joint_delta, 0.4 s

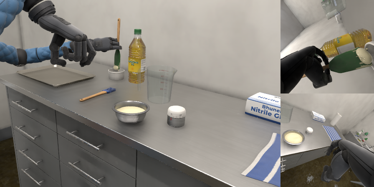R joints 105 33 -64 108 67 -109 72, 531 -149 238, 0 0 -100, 99 -14 0, 19, tips 17 22 108, 26 71 109, 6 44 75, -13 40 66. L joints 23 65 -3 93 25 -11 -29, 645 592 173, 77 62 -13, -62 71 -33, 3, tips 18 -32 107, 25 -57 109, 6 -45 63, -14 -43 56. Torso joints 311. Camera 656 -827 400, 7 94 -32, 100 -7 3

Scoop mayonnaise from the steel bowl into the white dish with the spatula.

R500500500500500500500501t500500500i500500500m500500500r500500500 L493489510505482505490497t502492497i499507496m500500500r500501500
